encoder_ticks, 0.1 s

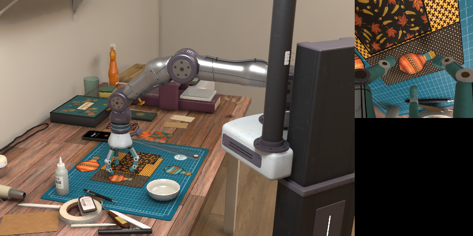R joints -49 76 54 48 -123, 383 378 43, 2 2 -100, -99 13 -2, 63, tips 0 -38 123, 33 19 123, -33 19 123. Torso joints 649. Camera -931 917 743, 81 -46 -35, -49 -87 2
1486,2914,2659,2598,650,63,0,-38,123,33,19,123,-33,19,123,649

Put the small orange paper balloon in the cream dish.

1481,2939,2648,2584,655,63,0,-38,124,33,19,124,-33,19,124,649
